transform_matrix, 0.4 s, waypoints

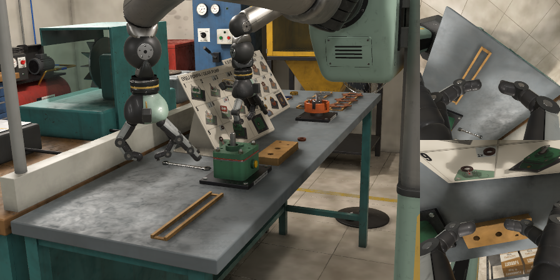R 479 -319 108, -1 -4 -100, -12 -99 5, 40, tips 0 -30 129, 23 98 133, 0 28 130, -23 103 129. L 414 377 179, 1 0 -100, 87 49 1, 24, tips 0 22 129, 23 -102 129, 0 -20 130, -23 -101 131. Base. Camera -204 1329 511, 43 -87 -25, -90 -44 -4
right matrix: 0.993 -0.117 -0.008 0.479 -0.117 -0.992 -0.045 -0.319 -0.002 0.045 -0.999 0.108; gripper: 0.040; thumb: 0.000 -0.030 0.129; index: 0.023 0.098 0.133; middle: 0.000 0.028 0.130; ring: -0.023 0.103 0.129
left matrix: -0.489 0.872 0.009 0.414 0.872 0.489 0.004 0.377 -0.001 0.010 -1.000 0.179; gripper: 0.024; thumb: 0.000 0.022 0.129; index: 0.023 -0.102 0.129; middle: 0.000 -0.020 0.130; ring: -0.023 -0.101 0.131
base: 0.000 0.000 0.000

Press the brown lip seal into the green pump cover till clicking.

right matrix: 0.985 -0.171 -0.008 0.402 -0.171 -0.985 -0.027 -0.444 -0.003 0.028 -1.000 0.071; index: 0.023 0.102 0.130
left matrix: -0.489 0.872 0.009 0.414 0.872 0.489 0.006 0.377 0.000 0.011 -1.000 0.179; index: 0.023 -0.102 0.130; ring: -0.023 -0.104 0.128
